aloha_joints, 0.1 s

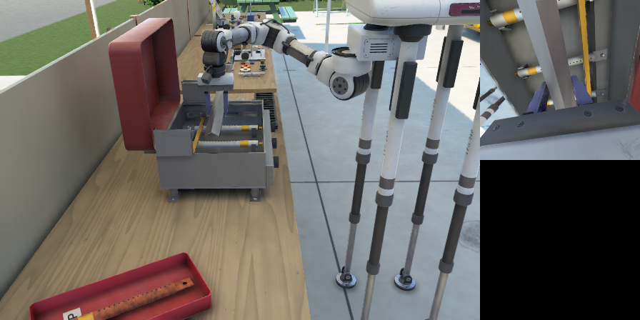R joints 44 110 -80 107 -68 94 -25, 686 101 206, 0 0 -100, 100 0 0, 44. Torso joints 583. Base. Camera 553 1380 674, 4 -89 -45, -100 -3 -3
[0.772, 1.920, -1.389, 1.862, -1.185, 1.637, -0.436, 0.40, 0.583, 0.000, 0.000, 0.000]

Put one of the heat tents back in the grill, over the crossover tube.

[0.678, 1.873, -1.424, 1.698, -1.254, 1.670, -0.513, 0.31, 0.584, 0.000, 0.000, 0.000]
